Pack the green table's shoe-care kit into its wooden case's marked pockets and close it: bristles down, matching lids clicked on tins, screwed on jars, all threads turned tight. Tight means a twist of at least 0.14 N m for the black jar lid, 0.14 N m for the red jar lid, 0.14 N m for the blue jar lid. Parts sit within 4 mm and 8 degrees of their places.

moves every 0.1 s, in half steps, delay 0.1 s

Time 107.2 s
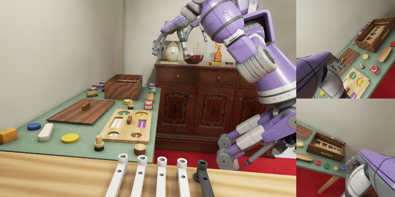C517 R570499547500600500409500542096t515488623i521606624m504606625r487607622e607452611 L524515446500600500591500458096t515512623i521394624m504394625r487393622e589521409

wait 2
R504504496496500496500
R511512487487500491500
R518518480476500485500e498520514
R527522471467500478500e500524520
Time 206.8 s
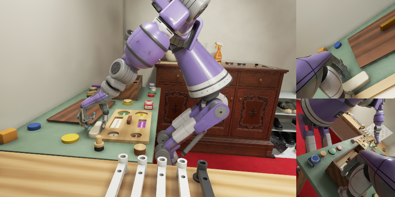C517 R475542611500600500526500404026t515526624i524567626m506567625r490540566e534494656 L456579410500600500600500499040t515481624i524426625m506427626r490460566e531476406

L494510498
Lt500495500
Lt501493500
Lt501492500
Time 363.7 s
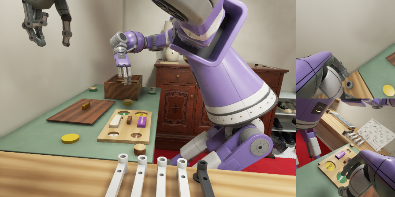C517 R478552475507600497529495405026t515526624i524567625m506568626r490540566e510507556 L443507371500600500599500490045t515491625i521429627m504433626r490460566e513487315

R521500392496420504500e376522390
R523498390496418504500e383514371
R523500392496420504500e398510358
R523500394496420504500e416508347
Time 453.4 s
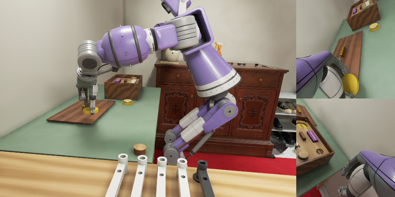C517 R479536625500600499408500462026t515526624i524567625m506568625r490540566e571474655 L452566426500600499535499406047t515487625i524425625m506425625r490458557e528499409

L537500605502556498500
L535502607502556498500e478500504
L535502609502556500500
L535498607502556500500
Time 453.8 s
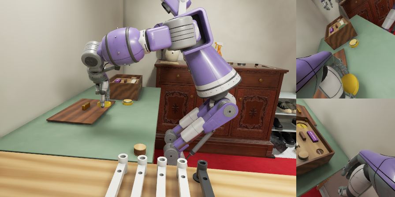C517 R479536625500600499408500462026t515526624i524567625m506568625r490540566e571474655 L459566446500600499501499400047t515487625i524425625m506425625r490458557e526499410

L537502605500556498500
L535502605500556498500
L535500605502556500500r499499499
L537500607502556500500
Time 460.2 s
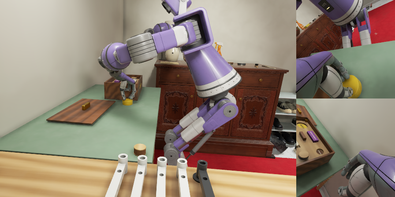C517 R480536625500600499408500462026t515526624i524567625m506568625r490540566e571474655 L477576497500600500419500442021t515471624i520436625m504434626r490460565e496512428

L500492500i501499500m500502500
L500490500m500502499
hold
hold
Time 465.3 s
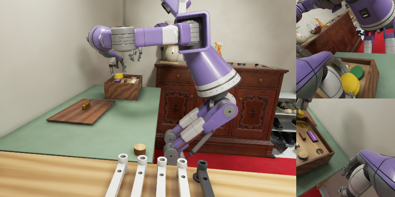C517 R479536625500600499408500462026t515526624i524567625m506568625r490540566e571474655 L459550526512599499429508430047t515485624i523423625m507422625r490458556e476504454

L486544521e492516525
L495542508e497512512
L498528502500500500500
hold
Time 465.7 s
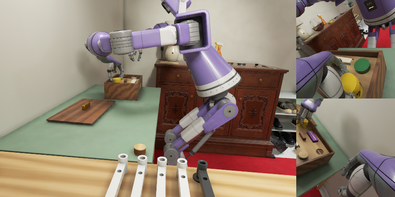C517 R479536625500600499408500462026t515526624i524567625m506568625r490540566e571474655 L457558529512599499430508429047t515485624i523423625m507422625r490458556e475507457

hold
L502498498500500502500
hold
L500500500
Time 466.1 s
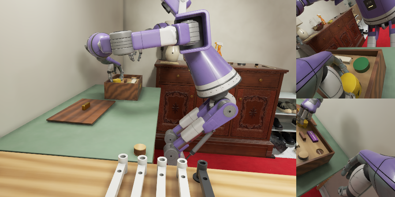C517 R479536625500600499408500462026t515526624i524567625m506568625r490540566e571474655 L457558529512599499430508429047t515485624i523423625m507422625r490458556e475507457

hold
L498504500498500498500
L496508498496500494500
L496512500493500493500
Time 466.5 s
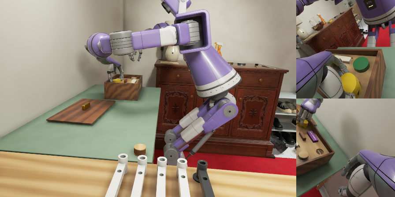C517 R479536625500600499408500462026t515526624i524567625m506568625r490540566e571474655 L457559529513599498430508429047t515485624i523423625m507422625r490458556e475508457

L498512500
L500508500
L498504498
L496502500
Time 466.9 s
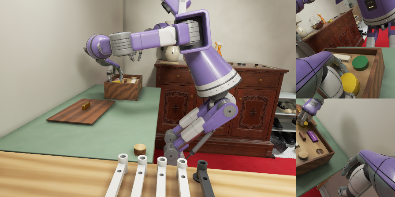C517 R479536625500600499408500462026t515526624i524567625m506568625r490540566e571474655 L457561529515599496430508429047t515485624i523423625m507422625r490458556e474509460

L494500500
L496500500
L498504500
L500506500500500502500
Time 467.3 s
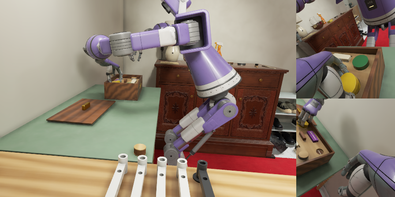C517 R479536625500600499408500462026t515526624i524567625m506568625r490540566e571474655 L456561529515599496430508429047t515485625i524423625m507422625r490458556e474509460

L502506500500500506500
L502506500501500510500
L504506500501500512500
L506504500501500512500t499485498m499507499r500499500
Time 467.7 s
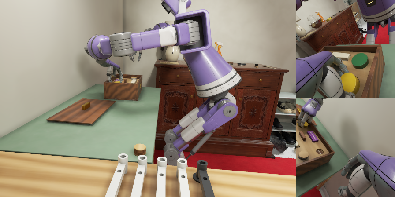C517 R479536625500600499408500462026t515526624i524567625m506568625r490540566e571474655 L456562529511599496430505429047t516485625i524423625m507422625r490458556e475509459

L506504500501500512500
L506502500501500510500
hold
hold
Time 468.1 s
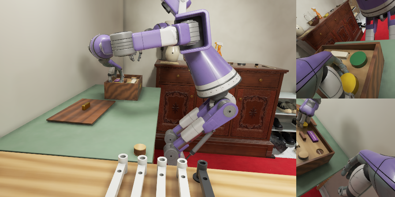C517 R479536625500600499408500462026t515526624i524567625m506568625r490540566e571474655 L457563529503600497430500429047t514484624i523423625m506422625r490457556e476509456

hold
Lt501492499i500504499m500504499
L500500500500498500500t501500500i500501500m500501500
Lt500501500i500499500m500499500
L500500498500500500500t500501500i500498500m500498500
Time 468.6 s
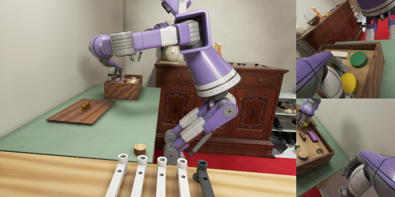C517 R479536625500600499408500462026t515526624i524567625m506568625r490540566e571474655 L457563529503600497431500428049t515486625i524422625m506422625r490457556e476508455

L500500500500502500500t500501500i500497500m500497500
L500494500t500502500i500497500m500497500
L502470496t500506500i500494500m500495500r500501504
L505446486500498500500t500505500r500502506e503470482
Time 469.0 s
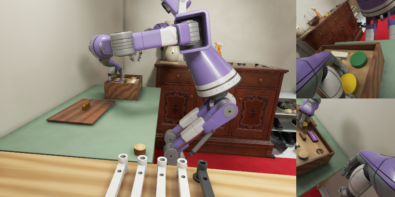C517 R479536625500600499408500462026t515526624i524567625m506568625r490540566e571474655 L457562529503600497430500429054t514488625i524419625m506418625r490457556e476508455

L518446454500490500500t500503500r500503507e523464442
L532466421500478502500r500501505
L540484400502472502500r500500504
L542498398502474502500
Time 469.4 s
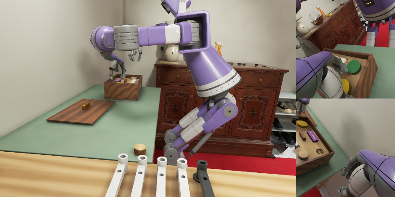C517 R479536625500600499408500462026t515526624i524567625m506568625r490540566e571474655 L461553517502600497438499422062t514492625i524415625m506415625r490460564e481503444

L544504396500474500500
L542506398500474500500
L543506394500472502500
L542506396502474502500
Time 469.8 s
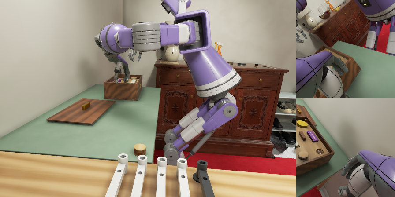C517 R479536625500600499408500462026t515526624i524567625m506568625r490540566e571474655 L470554495500600499454499411062t514492625i524415625m506415625r490459566e500502423

L542506396502474502500
L542506396500474502500
L541506394500472502500
L539506394500472502500
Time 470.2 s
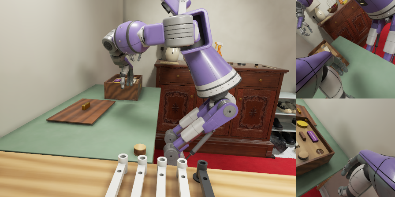C517 R479536625500600499408500462026t515526624i524567625m506568625r490540566e571474655 L479555474498600500472499404062t514492625i524415625m506415625r490459566e525497410

L537506393500474502500e605472487
L533506393500474502500e596480496
L531504393500472502500
L527506391500470502500
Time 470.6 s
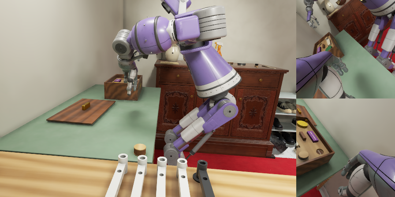C517 R479536625500600499408500462026t515526624i524567625m506568625r490540566e571474655 L487556448496600500495500400062t514492625i524415625m506415625r490459566e552491407

L525506392498470502500
L521506390498470502500
L519506388498470502500
L517506390498472502500e527502506
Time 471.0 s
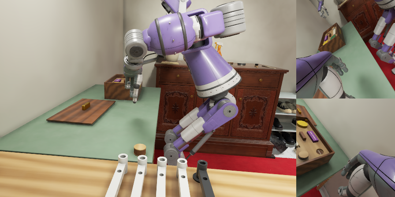C517 R479536625500600499408500462026t515526624i524567625m506568625r490540566e571474655 L491557428495600499514500401062t514492625i524415625m506415625r490459566e562488408

L519506388496470502500e520506504
L517506388498470502500
L517506390498470502500
L515506392498472502500
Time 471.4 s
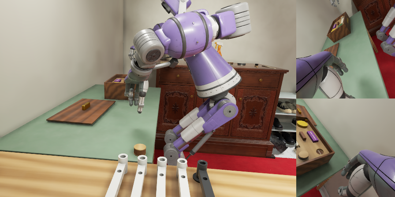C517 R479536625500600499408500462026t515526624i524567625m506568625r490540566e571474655 L494558404493600497535500406062t514492625i524415625m506415625r490459566e566489409

L517506392496472502500
L515508394496472502500
L513510413498476502500
L507512439498484502500
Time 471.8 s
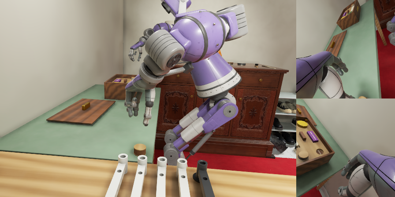C517 R479536625500600499408500462026t515526624i524567625m506568625r490540566e571474655 L498560381492600495555500416062t514492625i524415625m506415625r490459566e562491408

L503510468498490502500
L501504490498496500500
L500500498
hold
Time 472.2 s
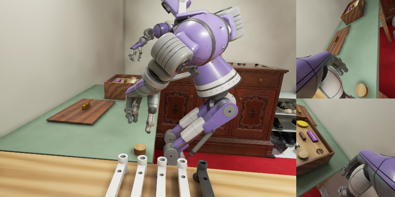C517 R479536625500600499408500462026t515526624i524567625m506568625r490540566e571474655 L498561376492599494558500419062t514492625i524415625m506415625r490459566e560492408

hold
L500528500t501498500i500503500m501503500
L500556502t501496500i500505500m501505500
L500568502t500496500i500505500m500505500
L502566500t500496500i500505500m500505500
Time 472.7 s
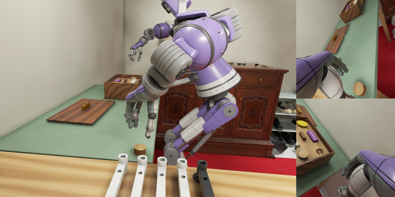C517 R479536625500600499408500462026t515526624i524567625m506568625r490540566e571474655 L498567376492599494558500419058t515490625i524417625m507417626r490459566e558493408

L502558498t500496500
L500548500t500496500
L500528500i500502500m500502500
Lt500499500i500501500m500501500
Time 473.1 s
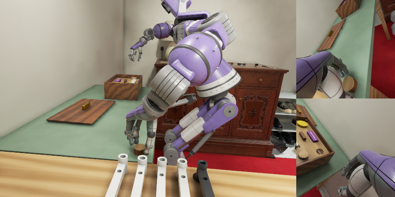C517 R479536625500600499408500462026t515526624i524567625m506568625r490540566e571474655 L498579376492599494558500419048t515486625i524422625m507422626r490459566e553497407

Lt500499500
L500500500m500499500
hold
Lt500497500i500503500m500503500
Lt500492500i500505500m500505500
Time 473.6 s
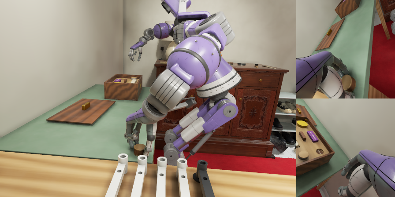C517 R479536625500600499408500462026t515526624i524567625m506568625r490540566e571474655 L498580376492599494558500419046t515484625i524423625m507422626r490459566e552497407

Lt500495500i500505500m500505500
Lt500495500i500505500m500505500
Lt500496500i500505500m500505500
Lt500499500i500501500m500502500
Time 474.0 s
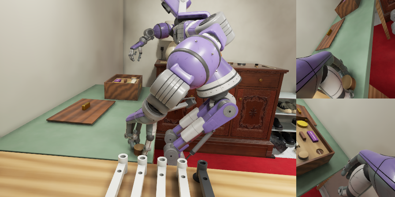C517 R479536625500600499408500462026t515526624i524567625m506568625r490540566e571474655 L498580376492599494558500419033t515477625i524429625m506429626r490459566e552497407

Lt500495499i500502500m500502499
Lt500491498i500504499m500504499r500500497
Lt501489497i499506498m500505498
Lr500500497
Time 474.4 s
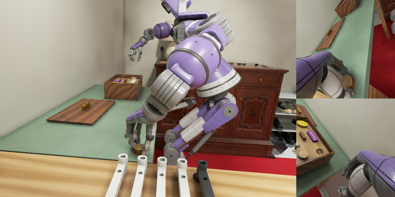C517 R479536625500600499408500462026t515526624i524567625m506568625r490540566e571474655 L498580376492599494558500419028t515474624i524431625m507432625r490459563e552497407

Lt501490498i499507499m500505499r500500497
hold
L500494502r500500497
L498468504t501489498r500499497
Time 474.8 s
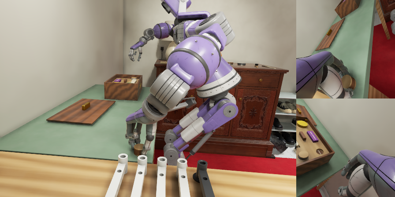C517 R479536625500600499408500462026t515526624i524567625m506568625r490540566e571474655 L498580376492599494558500419028t515475624i524431625m507432625r490459560e553497407

L497440510500502500500
L491424533500508500500r500499497
L483426562502514500500
L475450586502520500500t501491498i499505499r500499498
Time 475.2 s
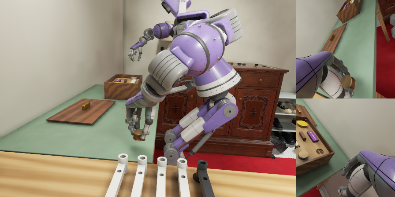C517 R479536625500600499408500462026t515526624i524567625m506568625r490540566e571474655 L497568381491599494555500417027t515475624i524431626m507432625r490458557e559494408

L471472605502522502500m499504499
L469488609502522502500t501492499m499503499
L469490609504524502500
L467492611504524500500i500505499
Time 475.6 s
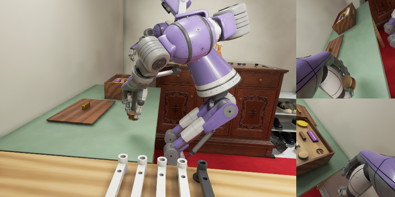C517 R479536625500600499408500462026t515526624i524567625m506568625r490540566e571474655 L490562405490599496539501408028t515475625i523431626m506432625r490457556e564489409

L469490609504524500500t501493498i500504499e488504497
L467490611504524502500t500495498i500503499m501502499r500500501e482506496
L469490609504524502500t500496499m501501499r500501502e473506494
L469492609502524502500t500495499r500501503e461508493
